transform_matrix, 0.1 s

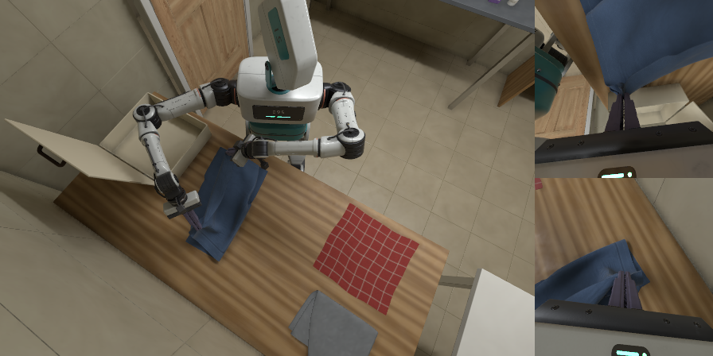R 588 -310 119, 44 23 -87, 46 -89 0, 2. L 261 -206 157, -29 -58 -76, 89 -45 0, 4. Base. Camera 714 0 1119, -33 -3 -94, -6 100 -1
right matrix: 0.772 0.461 0.437 0.588 0.401 -0.887 0.227 -0.310 0.493 0.000 -0.870 0.119; gripper: 0.002
left matrix: 0.343 0.892 -0.293 0.261 0.676 -0.451 -0.582 -0.206 -0.652 0.001 -0.758 0.157; gripper: 0.004
base: 0.000 0.000 0.000

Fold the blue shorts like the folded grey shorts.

right matrix: 0.772 0.461 0.438 0.588 0.401 -0.888 0.227 -0.310 0.493 0.001 -0.870 0.119; gripper: 0.001
left matrix: 0.341 0.893 -0.294 0.261 0.676 -0.450 -0.583 -0.206 -0.653 0.000 -0.757 0.158; gripper: 0.001
